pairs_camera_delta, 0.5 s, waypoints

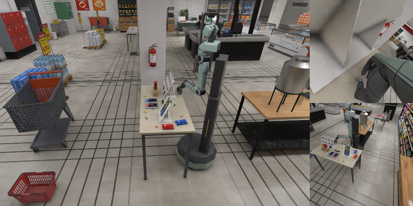R 366 -141 2646, 1 86 52, -34 -48 81, 11, tips 22 35 129, 23 78 130, 8 52 90, -13 49 79. Base. Camera 2133, 0 -85 -52

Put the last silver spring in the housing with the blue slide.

position x=+0 y=+13 z=+8 rotation rx=+0.0 ry=+0.0 rz=+0.1 grip=-1 thumb thumb_x=+0 thumb_y=+0 thumb_z=+0 index index_x=-1 index_y=+0 index_z=+1 middle middle_x=+0 middle_y=+0 middle_z=+0 ring ring_x=+0 ring_y=+0 ring_z=+0 | base forward=+0 left=+0 turn_left=+0.0
